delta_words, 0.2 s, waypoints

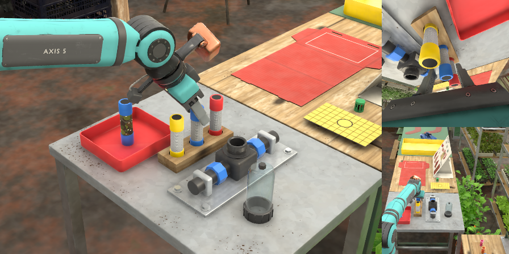R 17 657 1046, 42 87 26, -52 0 85, 50. Camera 762, 0 55 83, 100 -1 0

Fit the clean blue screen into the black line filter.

R right 10 down 19 away 6 tipaway 0
